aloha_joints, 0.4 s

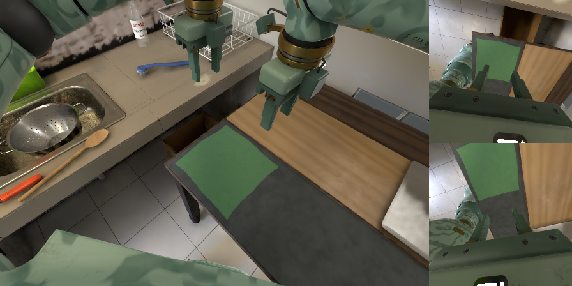R joints 100 21 -79 105 141 -126 77, 418 -49 1078, 0 0 -100, 80 -60 0, 50. L joints 102 25 -82 84 137 -126 157, 528 119 1079, 0 1 -100, 80 -60 -1, 49. Torso joints 328. Base. Head 12 55. Camera 140 15 1353, 56 12 -82, 21 -98 0
[1.773, 0.434, -1.423, 1.468, 2.394, -2.199, 2.748, 0.45, 1.750, 0.368, -1.377, 1.841, 2.459, -2.205, 1.347, 0.45, 0.328, 0.000, 0.000, 0.000, 0.211, 0.959]

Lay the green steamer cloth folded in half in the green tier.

[1.630, 0.460, -1.424, 1.524, 2.213, -2.088, 2.699, 0.45, 1.585, 0.368, -1.401, 1.887, 2.261, -2.150, 1.326, 0.45, 0.327, 0.000, 0.000, 0.001, 0.214, 0.958]
